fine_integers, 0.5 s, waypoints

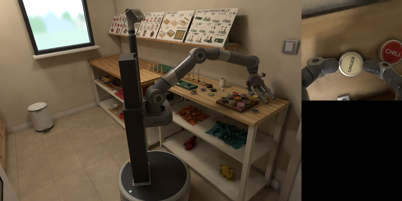R 825 90 10, 27 1 -96, 26 -96 6, 40, tips 0 -34 158, 30 124 157, 0 29 160, -30 125 157. Base. Camera 3 -1243 675, 2 91 -42, 100 -5 -8
82535,9024,984,30577,4193,4178,4009,0,-3425,15763,3034,12436,15675,0,2914,16002,-3034,12459,15714,0,0,0

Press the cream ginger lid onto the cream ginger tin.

82448,9082,2091,30575,4191,4182,2266,0,-2918,15684,3034,11385,16529,0,1989,15780,-3034,11477,16545,1,1,3
